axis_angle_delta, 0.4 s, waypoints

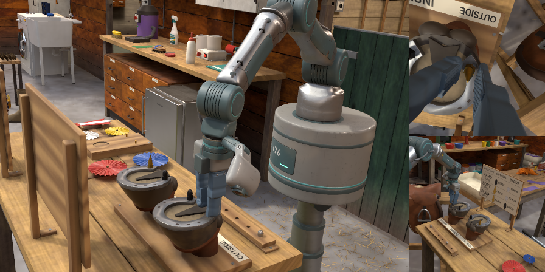R 611 398 139, 1 0 -100, -11 99 -1, 22. Base. Camera 1004 1180 622, -40 -85 -34, -91 40 5

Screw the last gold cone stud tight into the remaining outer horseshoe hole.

position: -0.8 -0.6 0.0; rotation: -0.01 0.01 1.00 55.5
base: 0.0 0.0 0.0
